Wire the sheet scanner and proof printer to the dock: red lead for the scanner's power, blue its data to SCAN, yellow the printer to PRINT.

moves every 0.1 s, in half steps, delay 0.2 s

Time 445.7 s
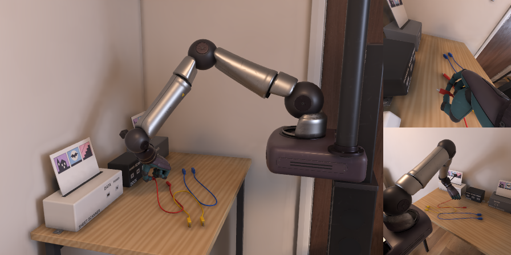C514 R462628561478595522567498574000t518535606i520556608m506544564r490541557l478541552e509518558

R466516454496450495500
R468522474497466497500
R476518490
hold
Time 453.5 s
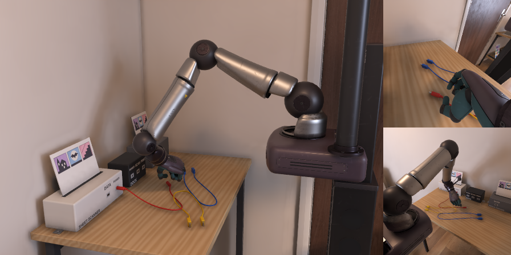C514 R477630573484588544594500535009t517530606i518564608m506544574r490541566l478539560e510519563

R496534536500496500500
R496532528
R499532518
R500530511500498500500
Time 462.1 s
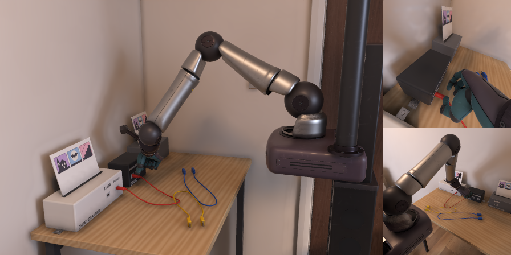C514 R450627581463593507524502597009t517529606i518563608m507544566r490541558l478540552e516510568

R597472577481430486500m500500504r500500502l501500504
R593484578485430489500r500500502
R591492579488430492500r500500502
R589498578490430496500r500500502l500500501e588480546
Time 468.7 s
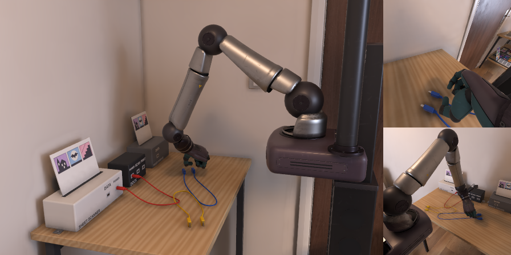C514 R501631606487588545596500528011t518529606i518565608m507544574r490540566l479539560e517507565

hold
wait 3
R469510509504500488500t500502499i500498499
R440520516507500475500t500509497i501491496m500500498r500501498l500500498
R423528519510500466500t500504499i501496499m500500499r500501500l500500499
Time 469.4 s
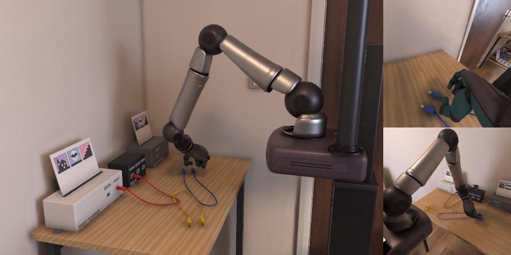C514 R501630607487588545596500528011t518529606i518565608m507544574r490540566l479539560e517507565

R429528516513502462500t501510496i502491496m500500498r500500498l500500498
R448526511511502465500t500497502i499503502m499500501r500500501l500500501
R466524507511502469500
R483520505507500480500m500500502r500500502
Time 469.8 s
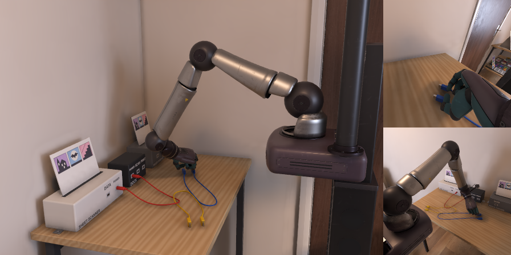C514 R490634610503587549594481527000t518537603i519557604m507544573r490540564l478539558e510520564

R494518502
R501512502l501500500
R505510502
R508506503
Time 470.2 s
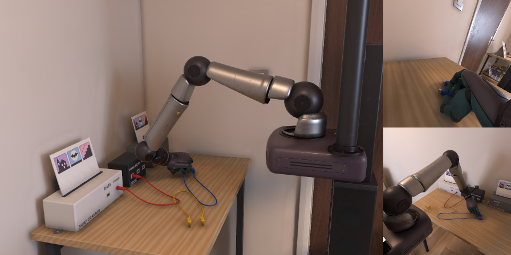C514 R487638610513584553592470526006t518532606i518562607m506544574r490540566l478539559e505532562

R512504504500500500500
R515506505i500501501
R517508504498500505500
R512510504497500508500
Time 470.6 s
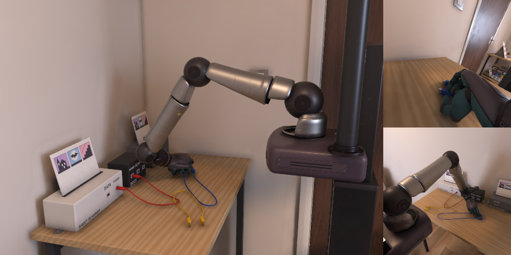C514 R488638611513584553592469526006t518532606i518562606m506544574r490540566l479539559e505533562

R508514503495500515500i499502503
R502516499492500523500
R499514498490500532500
R499510498487500542500i500499500
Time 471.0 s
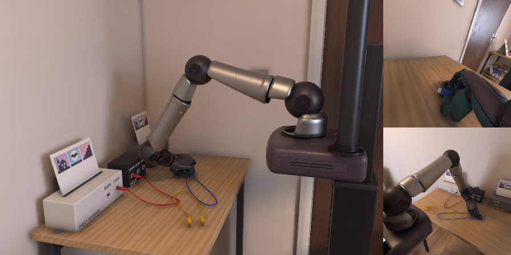C514 R490640611510585552593474526008t518532606i518564609m506544575r490540566l479539559e506531563

R500510500488500544500e527446517
R500506500490500534500t499498501i500499499
hold
R499502498i500499499
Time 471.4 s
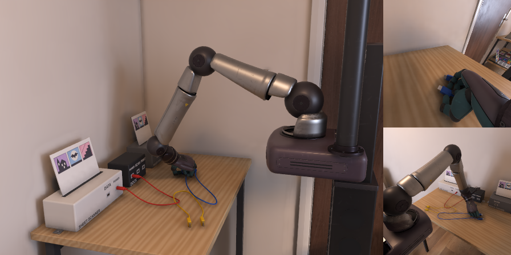C514 R489642611491588547596495527007t518532606i518564609m506544575r490540566l479539559e509524567

hold
Ri500498500
hold
Rt500504500i501495500
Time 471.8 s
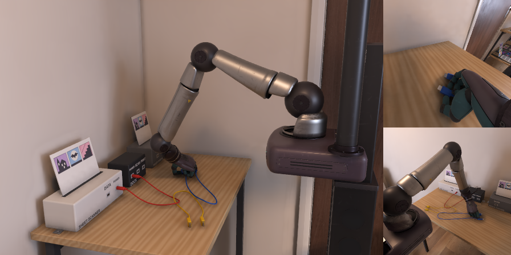C514 R488642611486588545596501527008t518531606i518563607m506544575r490540566l479539559e511521567

Ri500498500
Rt500502499
Rt501511495i502490495m500500497r500500498l500500498
Rt502519490i504483490r500500497
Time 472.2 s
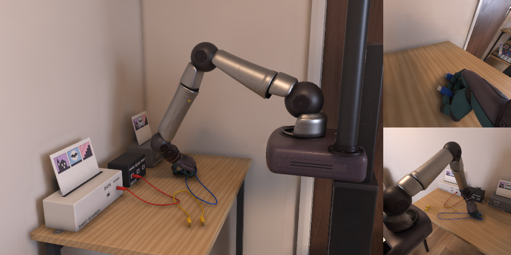C514 R488642611486588545596502527006t518532607i518562608m506544575r490540566l479539559e511521567

Rt503522487i504480487m500500497r500500497l501500497
R502498499i504481488m500500497r500500497
R503494501m500500497r500500497l501500498
R501480497i504482490m500500497r500500497l500500498
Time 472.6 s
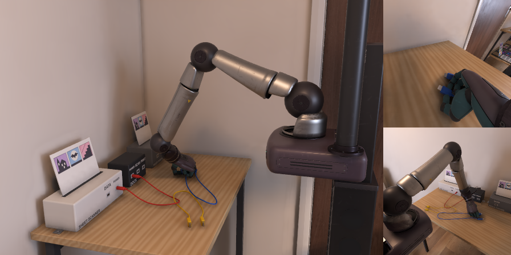C514 R488642611486588545596502527003t518534606i518560606m507544571r490540563l479539557e511521567

R497458486500498500500t502516491i503485493m500500497r500500497l500500498
R487440462498490501500t501512494i502489495m500500497l500500498
R470434422494472500500t501509495i502491496m500500497r500501497l500501498
R455440385490458498500t500509495m500500497l500501498
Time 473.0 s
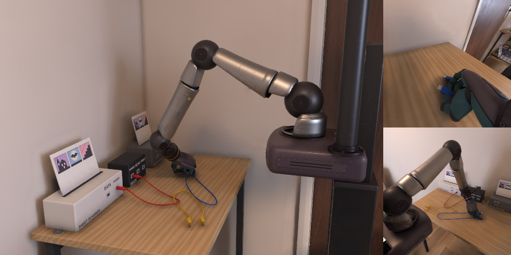C514 R488639610486588545596501528003t518534606i518561607m507544567r490540560l479539554e511519567

R444454359489446494500m500500497l500501498
R438468346490444491500m500501498r499501498
R436480340490442491500e489480422
R434488339491442489500
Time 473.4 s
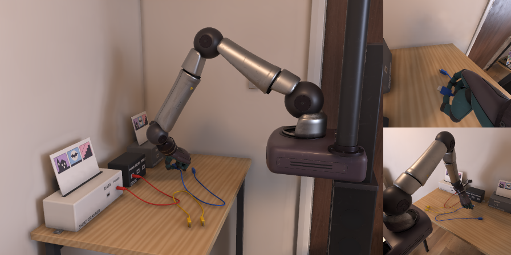C514 R480630592478591536588502548004t517533606i519561607m507544563r490541557l479541552e513509559

R434490339491442489500r500502499l500501500
R432492340490442487500
R432494340490442487500
R430498345492442486500
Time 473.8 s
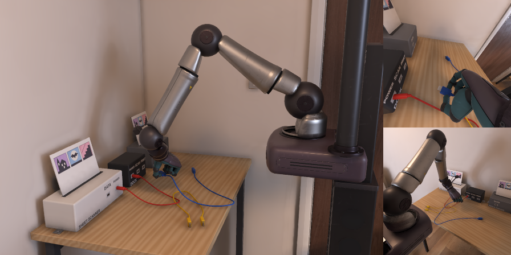C514 R469628566474594524568500573004t517533606i519561607m507545563r490543556l478541551e511507547

R427504355493444488500
R429510376494452492500
R437520411495464493500
R451522444497476497500
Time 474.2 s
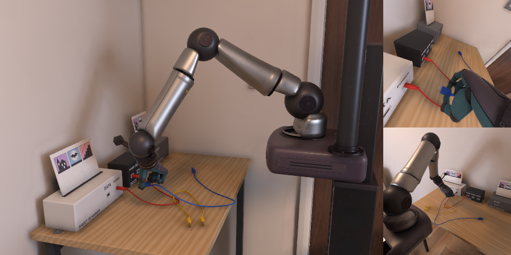C514 R458628541476596512542499591004t517533606i519561607m507545563r490543555l478542551e508510538

R470516474t502510496
hold
hold
hold
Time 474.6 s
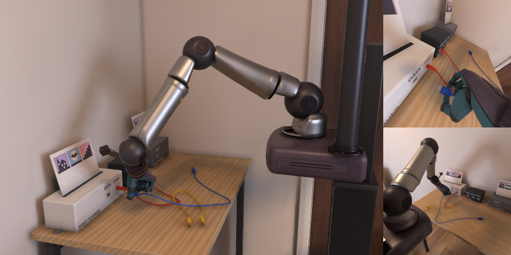C514 R450631532477597507530500595005t518533606i519561607m507545563r490543555l478542551e505516533

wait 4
R488502507499494498500
R470506512497490497500
R454510519496484495500
R446512522496482495500
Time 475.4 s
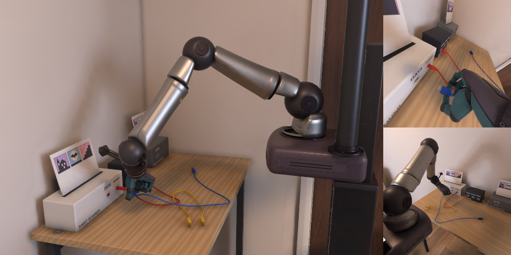C514 R449631531477597507529500596005t518533606i519561607m507545563r490543555l478542551e505516533

R448510521496484495500e489528509
R455508516497488497500
R464502513
R476500510
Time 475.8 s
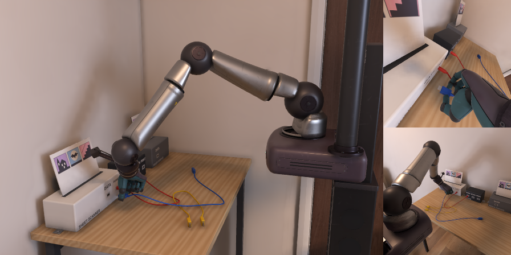C514 R441633534479598503521502598005t518533606i519561607m507545563r490543555l478542551e503520535

R483498507500498500500
R490498506
R494498507
R499498507500502500500
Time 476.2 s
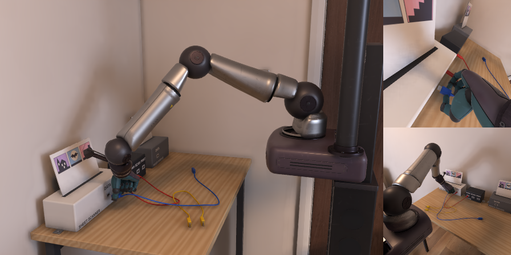C514 R436634536480598501518502598005t518533606i519561607m507545563r490543555l478542551e502523535

R498498505502510504500
R496498500501520508500
R490498498503528514500
R486498497506534519500t502511495i501489494
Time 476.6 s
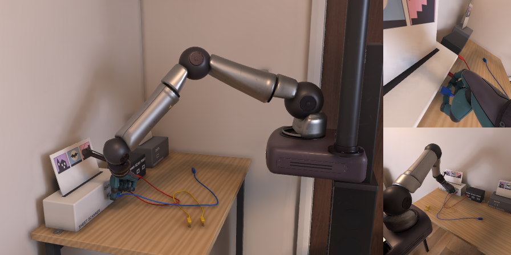C514 R435634537480598502519502598005t518533606i519561607m507545563r490543555l478542551e502524536

R480496499506532519500t503513494i502487493
R477496503505526517500t503515492i503485491
R476496505505518511500t504517491i504484490
R474494506502512506500t505519490i504482488
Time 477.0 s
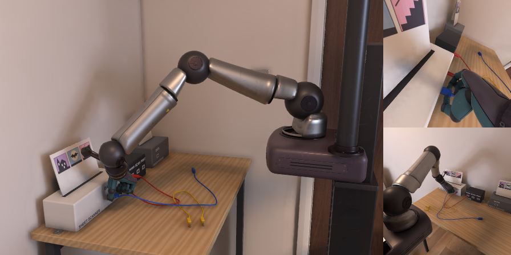C514 R434634536473596508534502594004t517534606i518561607m507545563r490543555l478542551e501527533

R477494507t505522487i504480487
hold
hold
Rt507521488
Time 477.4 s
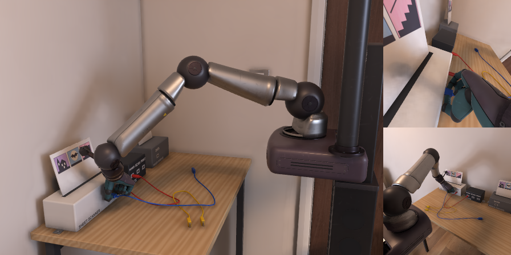C514 R432634536470595512542502591004t514535605i518561607m507545563r490543555l478542551e500530531

hold
hold
R492496506501492502500
R500496504501484502500
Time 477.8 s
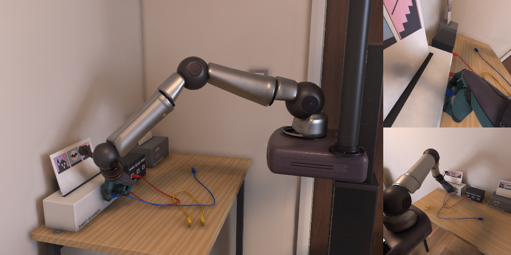C514 R431634536470595512543502590003t513535605i518561607m507545563r490543555l478542551e500531531

R506498504501476502500
R510498504500476500500
R510498504500482500500
hold
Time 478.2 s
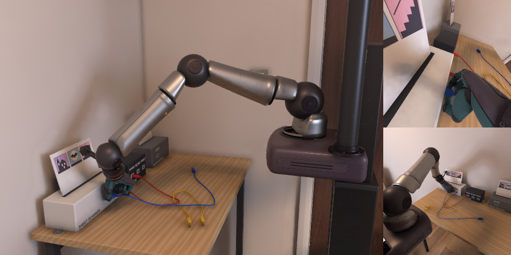C514 R431634536469594510537502593003t514535605i518561607m507545563r490543556l478542551e501528531

R507498501
R505498502500498500500
hold
hold
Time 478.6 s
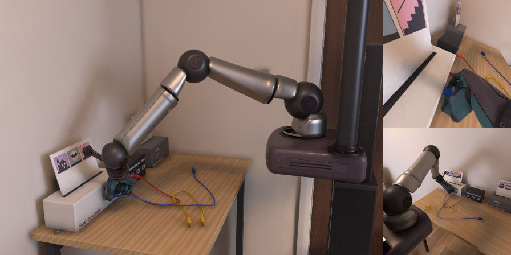C514 R432634537468594508530502595004t516534606i518561607m507545563r490543556l478542551e501525532

Rt502512494i502489494
R505496502t499500500i500499500
R516478502t500498500i500502500
R534456508500504500500t500497500i500503500
R566434529503514501500
R595424556503528501500e540410524
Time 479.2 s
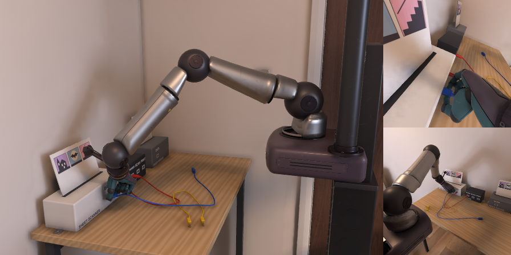C514 R432633537468595508529502596006t516532607i518562608m507545563r490543556l478542551e502525533

R615434585505538502500m500499503r500498502l500499502
R623450603505546502500t501499500i499501500m500499506r500499504l501498503
R626470617505548502500m500500506r500498507l501498505
R625482624506548504500i500501500m500500506
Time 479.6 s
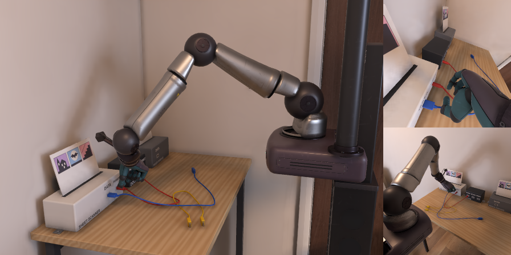C514 R444623543469594512540501592009t516530606i518564607m507544563r490543556l478541551e507512536

R624492628506548504500m500500506r500500504
R623498631506546504500t501500500r500500502l500500502
R623504631506546504500r500500502
R621508632505544507500r500500502l500500502
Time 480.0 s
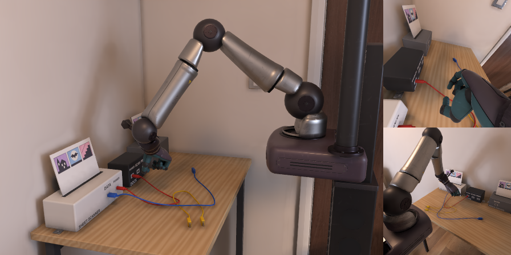C514 R464619563471593523562500579010t517529606i518565607m507544572r490541563l479539556e514502544

R620514632507544506500r500500502
R618520633507544506500r500499501l500500501e520496553
R608530626507544506500
R596538616509542505500
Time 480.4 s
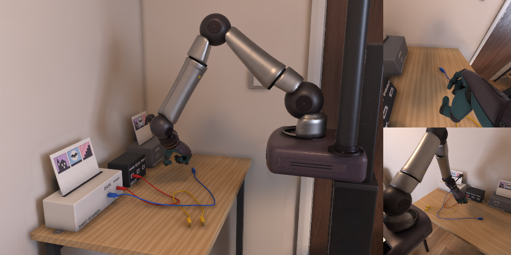C514 R483620584475591533579500561010t517529606i518565607m507544574r490541565l478539559e519499553

R569546593508534503500l501500501
R545548566507526501500
R522536538
hold
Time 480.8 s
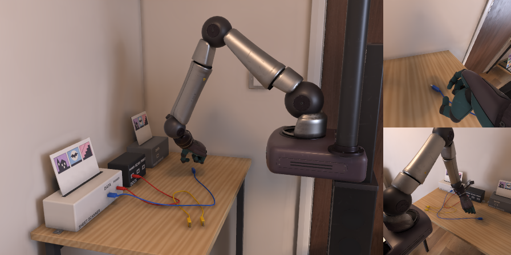C514 R498626603481589541591500542010t517529606i518565607m507544574r490540566l478539559e519501561

R504506505500504500500
hold
hold
hold
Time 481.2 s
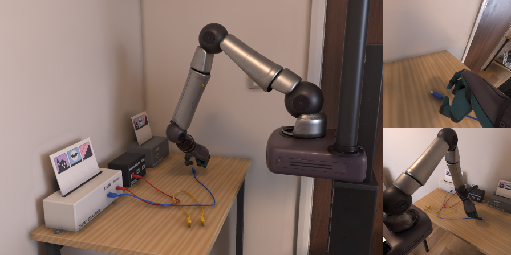C514 R501630608484588544593500536010t517529606i518565607m507544574r490540566l479539560e518506564

hold
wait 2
R487514516506504482500t500502499i500498499
R474528530511508465500t501508497i501493497m500500498r500500498l500500498
R468538533517512452500t500504499i500497499m499500500r500500499l500500499
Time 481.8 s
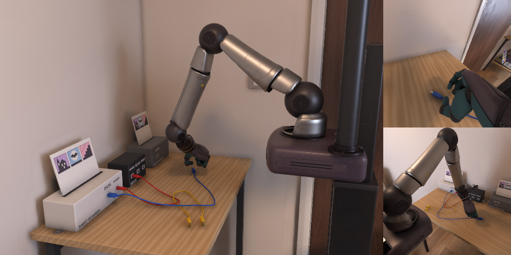C514 R501630608484588544594499535010t517529606i518565607m507544574r490540566l479539560e518506564

R474538526517512452500t501509497i501492497m500500498r500501498l500500498
R488530512512510467500t499496502i499502502m500500502r500500501l500500501
R498522505
R503514503503502492500m500500502r500500502
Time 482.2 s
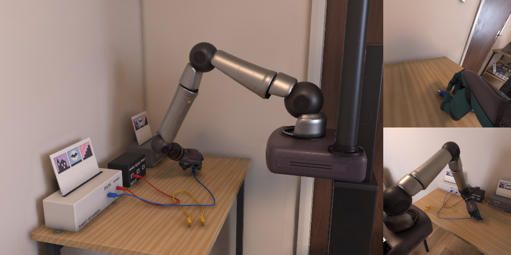C514 R497636613508586551592475528000t518537604i519558605m506544572r490540564l479539558e510521565

R506510504501500497500t500498501
R508506503
R512504504
R517504504499500503500i500501501
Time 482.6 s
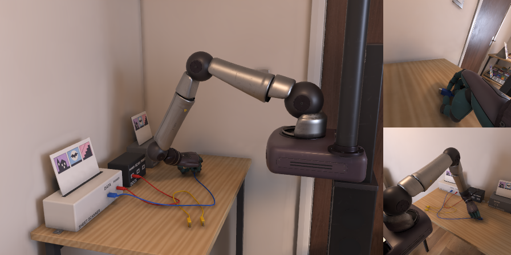C514 R497638613513584553591469526007t517531606i518562607m506544575r490540566l479539559e507528564

R517506504498500505500
R514510503498500510500i499502502
R510514502495500515500
R507514501492500523500
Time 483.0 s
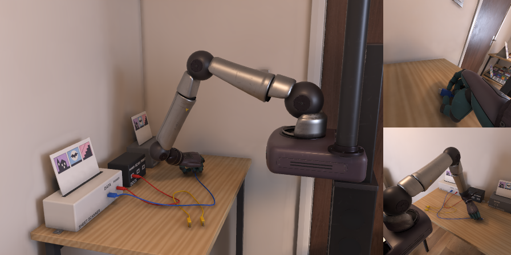C514 R499639614512584553592470526007t517531606i518563607m506544575r490540566l479539559e507527565

R505512502491500532500i500499500
R507510501489500541500
R504510500488500544500
R504506498489500535500
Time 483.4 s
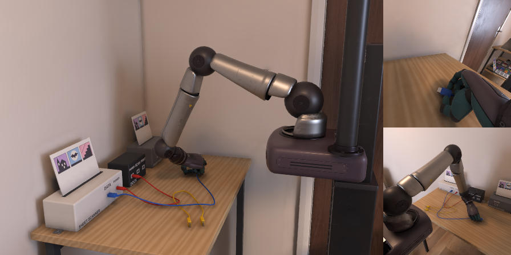C514 R500641614501587549595483527008t518531606i518564608m506544574r490540566l479539559e509524567

hold
hold
Ri500499500
hold
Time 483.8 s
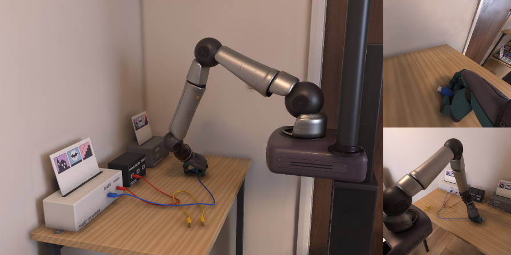C514 R500642614486588545596501528007t518531606i518563608m506544574r490540566l479539559e514517570

hold
Rt500505500i501495500
hold
Rt500500499i500499500
Rt501508495i501492495m500500498r500500498l500500499
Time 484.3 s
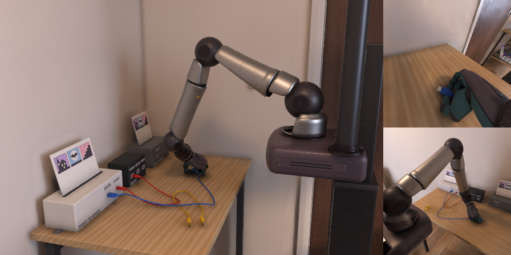C514 R500642614485588545596502528006t517532607i518563608m506544574r490540566l479539559e514517570

Rt502517490i503484490m500500497r500500497l500500497
Rt503523487i504480487m500500497l501500497
R503496501t503520489i504482490m500500497r500500497
R503490501t502518491i503484492m500500497r500500497l501501498
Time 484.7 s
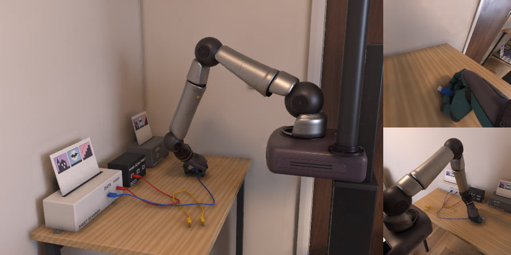C514 R500642614485588544596502528004t518534606i518561607m506544573r490540564l478539558e514517570

R499474498500498500500t502515492i503486493m500500497r500500497l500500498
R495452493500494500500t501511494i502490495m500500497r500500497l500500498
R483434479497480497500t501509495i499491496m500500497r500500497l500500498e519444473
R464428459492456492500m500500497l500501498
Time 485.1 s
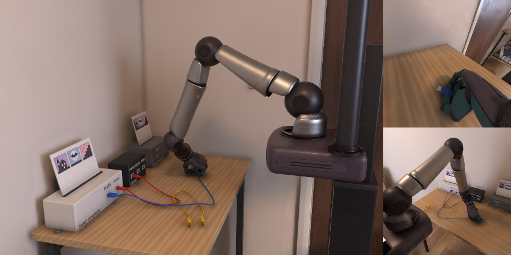C514 R499641614485588544596502528003t518534606i520561607m507544569r490540561l479540555e514516570

R442436439488434488500m500500497r500501498l500501498
R425452423486422486500
R415468414485416485500m500501498r499501498l500501498
R407482411485416485500
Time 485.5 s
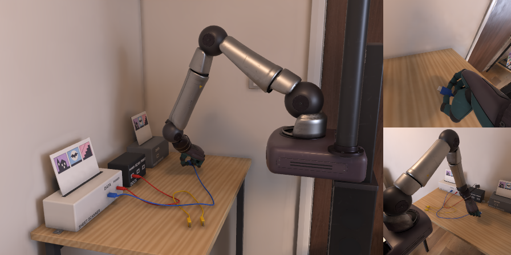C514 R494631609480590538589500545004t517533606i518561607m507544565r491540558l479541553e518506565

R407494417485416485500
R409504427488420486500r500502500
R419514445490432487500
R432522465494450492500
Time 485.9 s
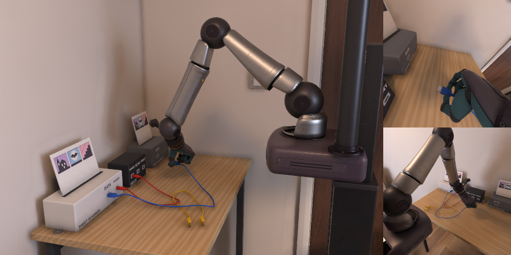C514 R480627594475595520560499580005t517533606i518561607m507545563r490541556l478542551e519501559

R449522482496468495500
R472516494
hold
R500502500500498500500
